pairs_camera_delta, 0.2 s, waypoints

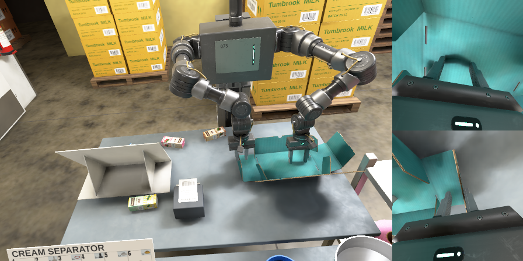R 208 123 1138, 13 77 63, -99 13 4, 29. L 477 139 1168, 10 87 49, -100 9 4, 58. Base. Camera 1685, -9 -77 -63

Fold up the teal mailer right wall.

R: position x=-5 y=+1 z=-1 rotation rx=-0.2 ry=+0.2 rz=-0.3 grip=-16 | L: position x=+3 y=+9 z=+6 rotation rx=+0.0 ry=+0.2 rz=-0.3 grip=+1 | base forward=+0 left=+0 turn_left=+0.0
